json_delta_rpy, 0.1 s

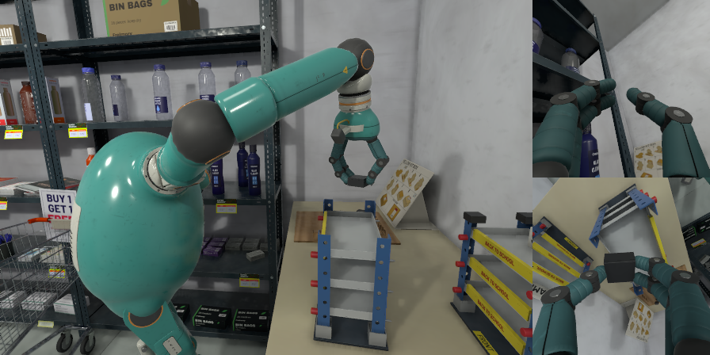R 314 -552 402, 25 11 -96, -31 95 3, 29, tips 0 -25 145, 12 22 147, -12 22 146. L 286 248 320, 50 -25 83, -5 -96 -26, 13, tips 0 15 145, 12 -15 146, -12 -15 146. Base. Camera -181 -964 539, 53 82 -21, 84 -54 -3

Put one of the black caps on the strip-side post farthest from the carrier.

{"right": {"position": {"x": -1.5, "y": 6.6, "z": -5.5}, "rotation": {"roll": 0.0, "pitch": -0.1, "yaw": 2.5}, "grip": 0.11}}
